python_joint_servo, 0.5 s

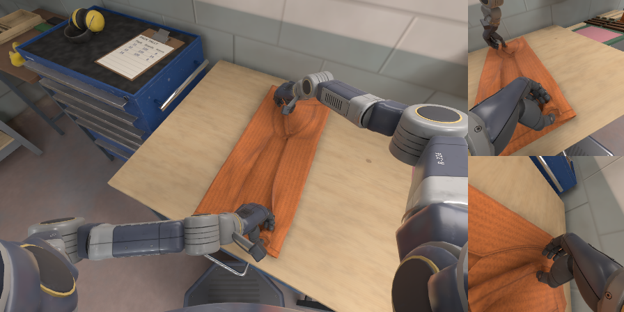R joints 24 75 -102 40 90 -30 -29, 722 -202 167, 20 -23 -95, 76 65 0, 36, tips 15 21 125, 21 72 125, 4 72 126, -12 73 122, -27 75 110. L joints 49 36 -128 118 7 -55 69, 242 -85 167, -23 -36 -90, -84 54 0, 31, tips 15 -24 124, 21 -69 125, 4 -70 125, -13 -70 121, -28 -72 109. Torso joints 659. Base. Head 0 57. Camera 104 -1 774, 54 0 -84, 0 -100 0
right.servo_j([0.413, 1.302, -1.788, 0.695, 1.572, -0.518, -0.509])
right.gripper.move(0.036)
right.move_thumb(0.015, 0.021, 0.125)
right.move_index(0.021, 0.072, 0.125)
right.move_middle(0.004, 0.072, 0.126)
right.move_ring(-0.012, 0.073, 0.122)
right.move_little(-0.027, 0.075, 0.110)
left.servo_j([0.855, 0.620, -2.228, 2.060, 0.118, -0.957, 1.199])
left.gripper.move(0.031)
left.move_thumb(0.015, -0.024, 0.124)
left.move_index(0.021, -0.069, 0.125)
left.move_middle(0.004, -0.070, 0.125)
left.move_ring(-0.013, -0.070, 0.121)
left.move_little(-0.028, -0.072, 0.109)
torso.move(0.659)
base.move(0.000, 0.000, 0.000)
head.move(-0.001, 0.999)

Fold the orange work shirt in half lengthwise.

right.servo_j([0.431, 1.357, -1.809, 0.744, 1.582, -0.542, -0.467])
left.servo_j([0.806, 0.650, -2.126, 2.165, 0.168, -1.126, 1.151])
head.move(-0.002, 0.996)
